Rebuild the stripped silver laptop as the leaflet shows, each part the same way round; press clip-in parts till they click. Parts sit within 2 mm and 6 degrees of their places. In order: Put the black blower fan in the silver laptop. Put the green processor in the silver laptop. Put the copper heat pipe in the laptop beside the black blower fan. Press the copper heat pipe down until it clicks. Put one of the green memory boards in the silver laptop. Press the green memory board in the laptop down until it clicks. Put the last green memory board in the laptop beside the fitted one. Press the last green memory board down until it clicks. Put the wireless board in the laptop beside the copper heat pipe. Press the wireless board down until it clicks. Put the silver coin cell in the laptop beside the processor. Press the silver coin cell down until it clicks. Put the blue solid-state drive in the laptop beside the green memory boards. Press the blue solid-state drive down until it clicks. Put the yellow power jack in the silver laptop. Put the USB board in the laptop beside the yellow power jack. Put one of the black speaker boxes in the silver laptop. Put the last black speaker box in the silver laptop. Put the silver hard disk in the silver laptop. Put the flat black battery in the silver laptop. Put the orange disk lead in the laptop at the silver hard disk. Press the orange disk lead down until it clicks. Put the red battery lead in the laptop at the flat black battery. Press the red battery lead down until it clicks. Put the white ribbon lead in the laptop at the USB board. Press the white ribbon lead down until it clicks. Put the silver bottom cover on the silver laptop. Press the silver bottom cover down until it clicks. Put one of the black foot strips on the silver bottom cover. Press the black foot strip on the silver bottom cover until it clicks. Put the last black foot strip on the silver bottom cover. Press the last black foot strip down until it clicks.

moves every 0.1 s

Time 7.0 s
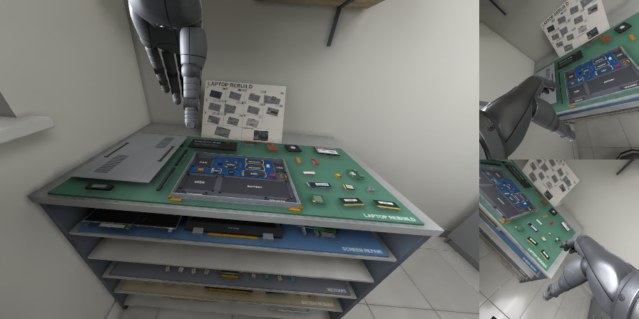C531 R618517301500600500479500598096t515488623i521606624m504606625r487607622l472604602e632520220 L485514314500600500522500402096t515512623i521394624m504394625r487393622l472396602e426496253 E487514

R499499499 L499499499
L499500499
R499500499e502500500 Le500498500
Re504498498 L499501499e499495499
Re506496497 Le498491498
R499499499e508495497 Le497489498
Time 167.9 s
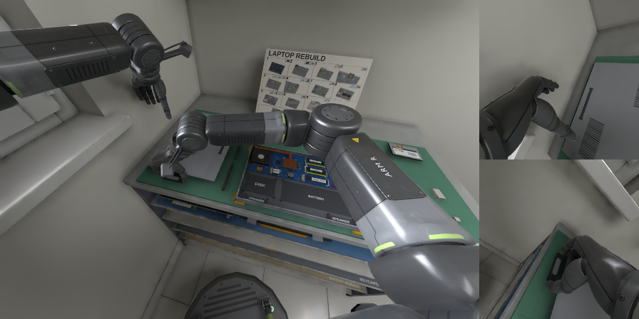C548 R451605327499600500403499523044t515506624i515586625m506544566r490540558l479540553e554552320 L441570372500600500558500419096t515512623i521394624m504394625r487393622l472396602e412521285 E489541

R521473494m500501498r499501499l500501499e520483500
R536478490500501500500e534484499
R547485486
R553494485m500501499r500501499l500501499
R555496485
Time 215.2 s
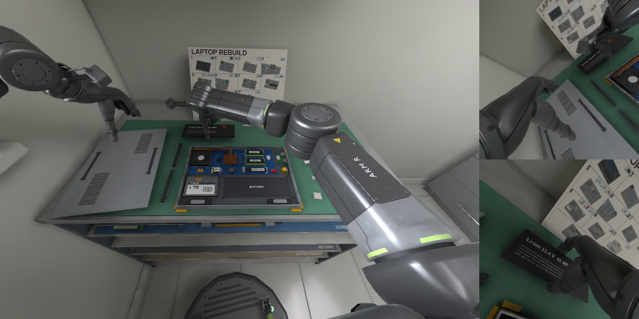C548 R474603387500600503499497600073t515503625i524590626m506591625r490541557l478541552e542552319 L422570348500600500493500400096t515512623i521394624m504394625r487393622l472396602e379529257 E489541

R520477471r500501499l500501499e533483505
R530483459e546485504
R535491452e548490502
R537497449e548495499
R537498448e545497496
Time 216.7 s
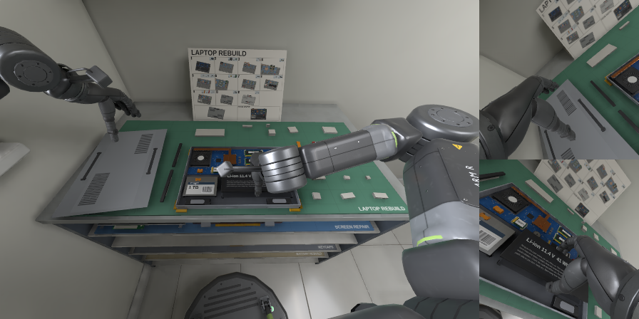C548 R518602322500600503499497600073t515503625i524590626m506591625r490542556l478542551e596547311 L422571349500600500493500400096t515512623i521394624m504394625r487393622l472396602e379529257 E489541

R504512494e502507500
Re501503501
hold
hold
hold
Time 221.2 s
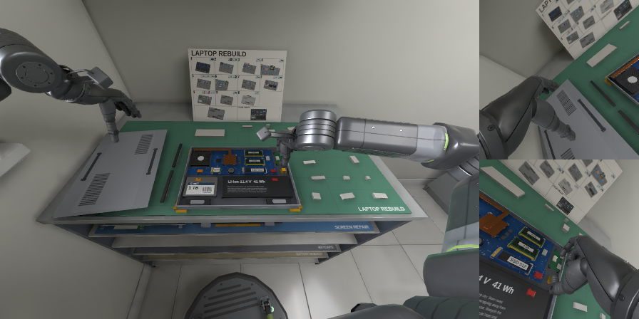C548 R541597345500600501503499600023t515520613i516573613m506543573r490540565l479539559e616547296 L422571349500600500493500400096t515512623i521394624m504394625r487393622l472396602e379529257 E489541

R541499542500502500500t500505496i501495497m500500499r500500499l500500499e516501483
R540499542500502500500t501513493i502489496m500500497r500501498l500501498e512499487
R540500541500503500500t500497498i500503498m500500501r500500501l500500501e508501491
R538502539500503500500t500492499i499508498e504502495
R535508535500502500500r500500502l500500502e501503498
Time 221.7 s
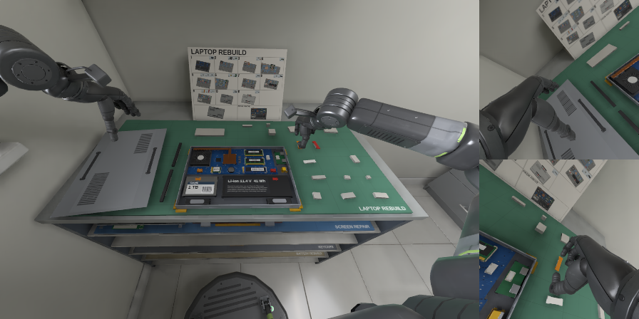C548 R561597365500600500506500600027t516518608i516576608m506544574r490540566l479539559e621547289 L422570348500600500493500400096t515512623i521394624m504394625r487393622l472396602e379529257 E489541

R527513527500502500500
R516517515
R505515505
R500508500
hold
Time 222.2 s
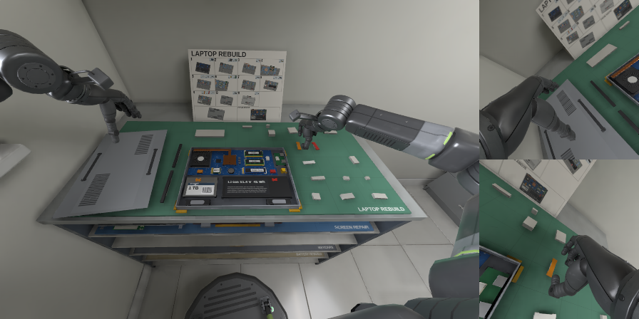C548 R567605371500600500508500600031t516515607i516579608m506544574r490540566l478539560e621550290 L422571349500600500493500400096t515512623i521394624m504394625r487393622l472396602e379530257 E489541

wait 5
R499498499
hold
hold
R499507499
R499514499
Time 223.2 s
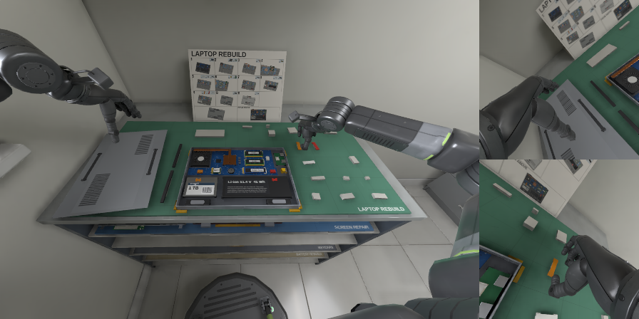C548 R566606371500600500508500600031t516515607i516579608m506544574r490540566l478539560e621551290 L422571349500600500493500400096t515512623i521394624m504394625r487393622l472396602e379530257 E489541

R499518499
R499515499
R499509499
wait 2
R500498499
hold
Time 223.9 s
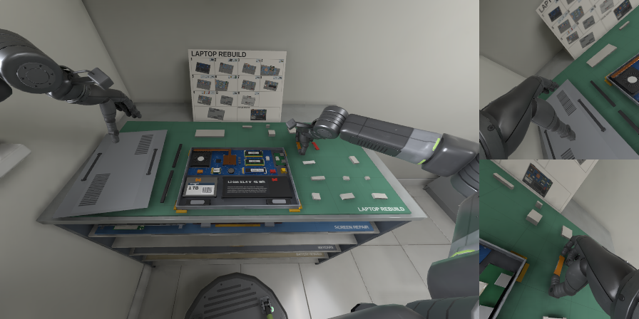C548 R566612371500600500508500600031t516515607i516579608m506544574r490540566l478539560e620553291 L422571349500600500493500400096t515512623i521394624m504394625r487393622l472396602e379529257 E489541

Rt501504499i501495500
hold
Ri500495500
Rt500505500i500498500
Rt499502499i500498499m500500499r500500499
Rt500503499i501496498m500500497r500500497l501500497
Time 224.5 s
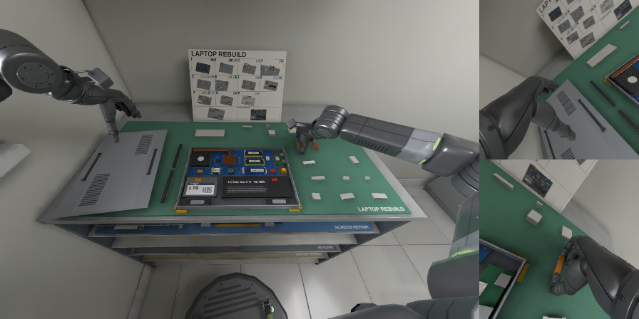C548 R566612371500600500508500600025t516520607i516574608m506544574r490540566l478539560e620553291 L422571349500600500493500400096t515512623i521394624m504394625r487393622l472396602e379530257 E489541

hold
Rt501503499m500500497r500500497
Ri500496500m500500497r500500497l500500498
Rm500500497r500500497l500500498
Rm500500497r500500497l500500498
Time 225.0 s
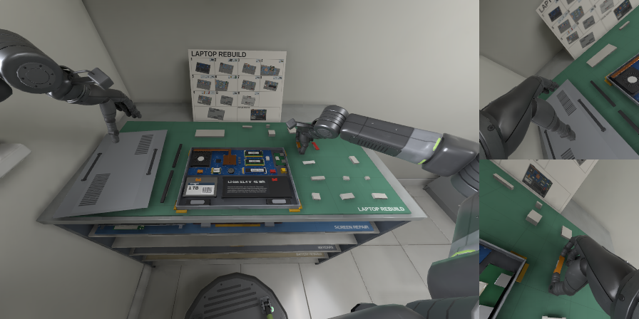C548 R566612371500600500508500600024t517519606i516574607m506544569r490540561l479539556e620553291 L422571349500600500493500400096t515512623i521394624m504394625r487393622l472396602e379530258 E489541

R500499499m500500497r500500497l500501498
R500492499
R497484498m500500497r500501498l500501498
R486477493500499500500
R472476487e493490509
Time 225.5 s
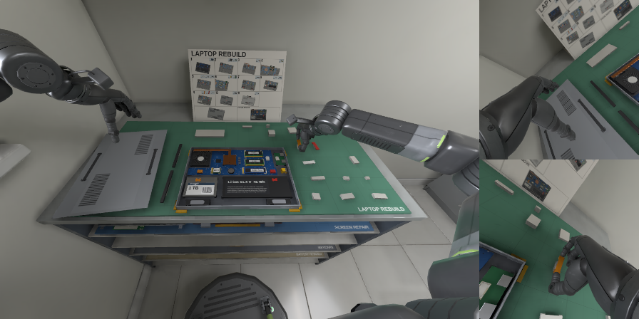C548 R564607370500600500508500600024t517520606i516574608m506544565r490541558l478541553e620552291 L422571349500600500493500400096t515512623i521394624m504394625r487393622l472396602e378529257 E489541

R457481481500498500500r499501499e486491516
R448489477e482494520
R445494475e477496523
R445497475500499500500e471497526
R444497475500498500500e467497527
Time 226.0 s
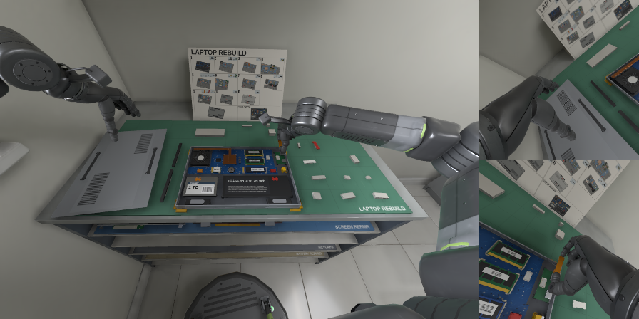C548 R543601361500600500506500600024t517520606i516574608m506544565r490542557l478541552e611548300 L422570348500600500493500400096t515512623i521394624m504394625r487393622l472396602e379529257 E489541

R444497475500498500500e464498527
R444498474500498500500e459498527
R445498475499498500500e457498525
R446498475e453498523
R445497475500498500500t499503500i501496498r500501500e450498521
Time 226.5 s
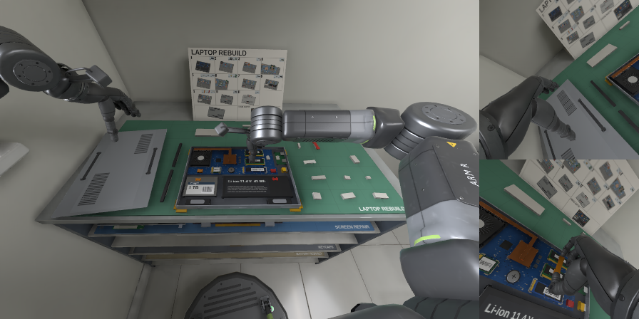C548 R515600349500600500502500600024t517520606i516574608m506544565r490542557l478541552e591546313 L422570348500600500493500400096t515512623i521394624m504394625r487393622l472396602e379529257 E489541

R445498475e447499519
R445497475e445499515
R445498475500499501500e444500511
R447498475500498501500e445500507
R451503477e448503504
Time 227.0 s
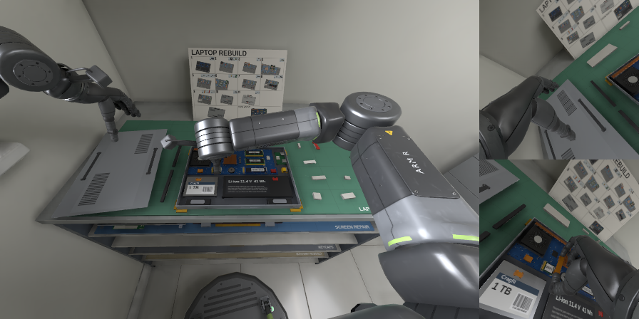C548 R485600336500600500500500600024t516519607i517573607m506544565r490542557l478541552e564546320 L422570348500600500493500400096t515512623i521394624m504394625r487393622l472396602e379529257 E489541

R457507480500499500500e452505500
R472512487500499500500
R487515493
R498511498
hold
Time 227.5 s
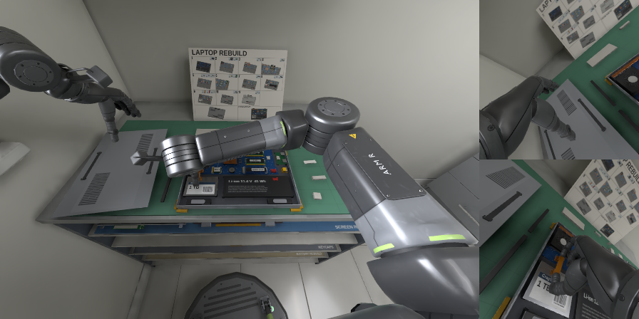C548 R472605331500600500499500600024t516519607i517573607m506544565r490543557l478541552e550549320 L422571348500600500493500400096t515512623i521394624m504394625r487393622l472396602e379529257 E489541

hold
hold
hold
hold
hold
R502499500
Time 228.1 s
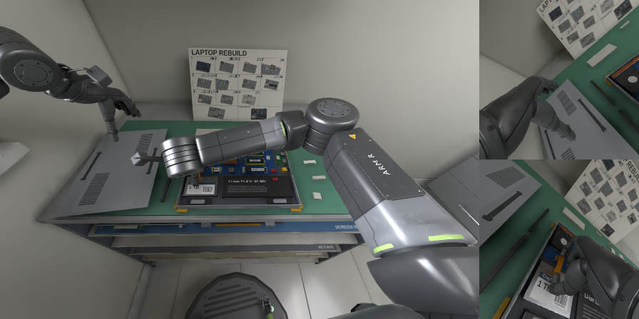C548 R472606331500600500498500600024t516519607i517573607m506544565r490543557l478541552e550549320 L422570348500600500493500400096t515512623i521394624m504394625r487393622l472396602e379529257 E489541

hold
R502499499
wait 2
R501500499
R500501499
R500502499
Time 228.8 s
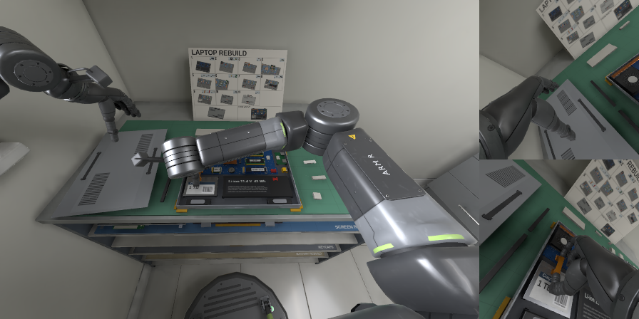C548 R472606330500600500499500600024t516519607i517573607m506544565r490543557l478541552e550550320 L422570348500600500493500400096t515512623i521394624m504394625r487393622l472396602e379529257 E489541

R501502499
R501503499
R501502499
R501501499
hold
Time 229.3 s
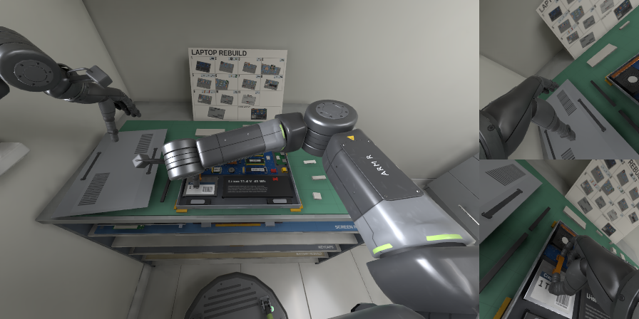C548 R472607330500600500499500600024t516520607i517573607m506544565r490543557l478541552e550551320 L422570348500600500493500400096t515512623i521394624m504394625r487393622l472396602e379529257 E489541

hold
R501500499t500502499i500498500
Rt500500501i500499500
Rt500499500i500501500
R501498499t499498500i500502500
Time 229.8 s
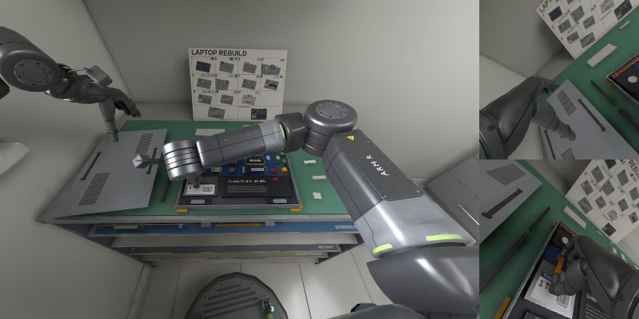C548 R472607330500600500499500600025t516519607i517574607m506544565r490543557l478541552e550551320 L422570348500600500493500400096t515512623i521394624m504394625r487393622l472396602e379529257 E489541

R501495499t499497500i500503500
R501491501501500500500t499497500i499503500
R501490507504500500500t500497500i499503500m500499504r500498503l500499502
R501490514507500500500m500500506r500498504l501498503
R501494518509500500500m500500506r500499503l501499505
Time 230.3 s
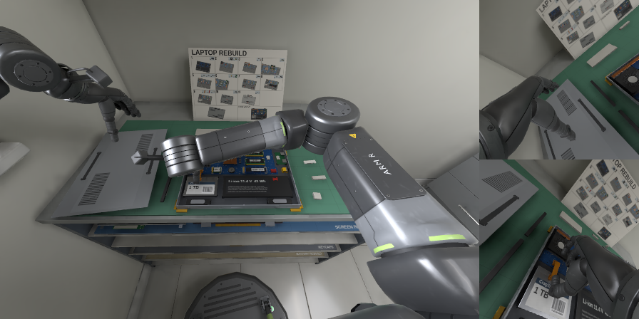C548 R472604334500600506498494600031t516515607i516578607m506543569r490541560l479539555e550549320 L422570348500600500493500400096t515512623i521394624m504394625r487393622l472396602e379529257 E489541

R501498517509500500500m500500505r500500502
R501502510m500500504r500500502l500500503
R501504503r500500502
R501509500r500500502l500500502e500503500
R501513499t500501500r500500502e499505500
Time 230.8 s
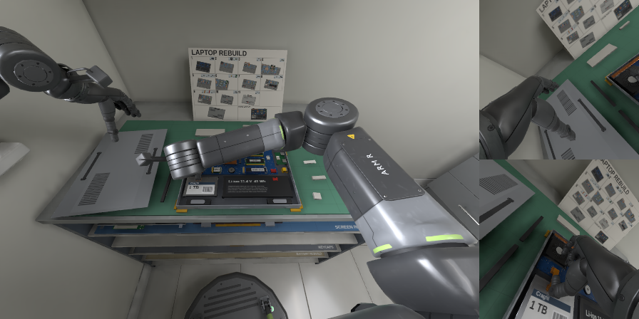C548 R472606338500599512498488599031t515515607i516578607m506544574r490541563l478539559e550549320 L422570348500600500493500400096t515512623i521394624m504394625r487393622l472396602e379529257 E489541

R501514499r500500502e499506500
R502517500500500500500t501500500r500500502
R503518501t502498501
R503517502t503497501
R503510502
